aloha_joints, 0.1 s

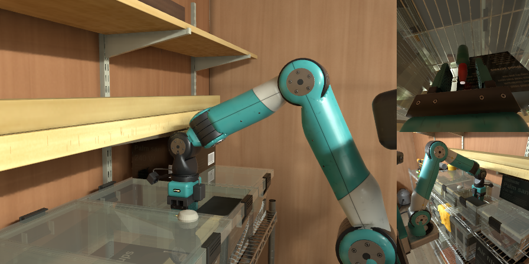R joints 4 16 109 -1 55 -3, 637 -124 99, 0 1 -100, -1 -100 -1, 50. Torso joints 927. Camera 295 678 413, 35 -93 -11, -93 -36 0
[0.064, 0.281, 1.897, -0.009, 0.964, -0.050, 0.53, 0.927]

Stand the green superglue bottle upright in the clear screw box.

[0.073, 0.208, 1.902, -0.024, 0.959, -0.065, 0.53, 0.927]
